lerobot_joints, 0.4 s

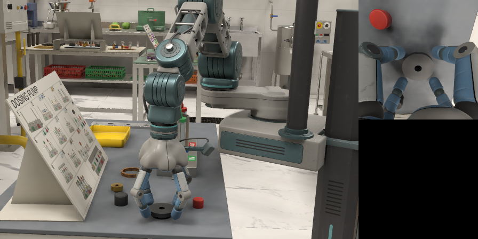R joints -27 -74 46 89 0 45 27, 124 510 25, 1 0 -100, 28 96 0, 69, tips 0 -44 157, 44 0 158, 0 44 157, -44 0 157. Torso joints 593. Base. Camera -407 1343 463, 49 -84 -24, -86 -51 3
{"j1.pos": -26.7, "j2.pos": -74.5, "j3.pos": 45.9, "j4.pos": 88.6, "j5.pos": 0.5, "j6.pos": 45.3, "j7.pos": 27.2, "grip.pos": 43, "thumb_x.pos": 0.0, "thumb_y.pos": -43.7, "thumb_z.pos": 157.3, "index_x.pos": 44.0, "index_y.pos": 0.0, "index_z.pos": 157.6, "middle_x.pos": 0.0, "middle_y.pos": 44.1, "middle_z.pos": 157.1, "ring_x.pos": -44.1, "ring_y.pos": 0.0, "ring_z.pos": 157.2, "t1.pos": 593.3, "forward.pos": 0.0, "left.pos": 0.0, "turn_left.pos": 0.0}

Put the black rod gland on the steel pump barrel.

{"j1.pos": -26.7, "j2.pos": -74.5, "j3.pos": 46.5, "j4.pos": 88.8, "j5.pos": 0.4, "j6.pos": 44.5, "j7.pos": 27.2, "grip.pos": 40, "thumb_x.pos": 0.0, "thumb_y.pos": -38.7, "thumb_z.pos": 157.3, "index_x.pos": 39.0, "index_y.pos": 0.0, "index_z.pos": 157.6, "middle_x.pos": 0.0, "middle_y.pos": 40.0, "middle_z.pos": 157.1, "ring_x.pos": -40.1, "ring_y.pos": 0.0, "ring_z.pos": 157.2, "t1.pos": 593.3, "forward.pos": 0.0, "left.pos": 0.0, "turn_left.pos": 0.0}
